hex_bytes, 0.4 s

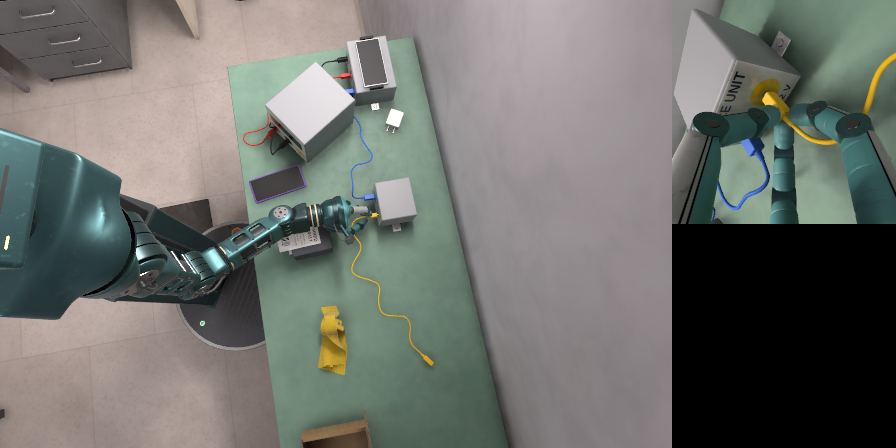R 77 1208 265, 73 67 13, -66 74 -11, 5, tips 0 -13 151, 12 7 152, -5 3 151. Base. Camera 1253, 0 98 19, 100 0 0

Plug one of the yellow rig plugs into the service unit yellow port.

7F47A283F800800800FFF8008137F07D87E67DE8287EC7D7800800800
